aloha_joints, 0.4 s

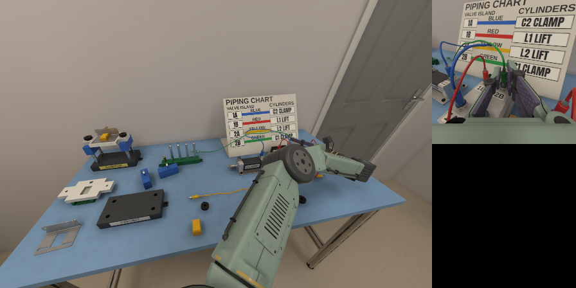R joints 47 105 127 59 -48 -110 65, 682 -540 103, 94 33 -8, 33 -94 1, 11. Torso joints 590. Base. Camera 240 -25 488, 79 -24 -57, -29 -96 0
[0.812, 1.841, 2.209, 1.037, -0.831, -1.917, 1.139, 0.10, 0.590, 0.000, 0.000, 0.000]

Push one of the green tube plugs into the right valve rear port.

[0.816, 1.819, 2.210, 1.026, -0.828, -1.914, 1.132, 0.00, 0.590, 0.000, 0.000, 0.000]
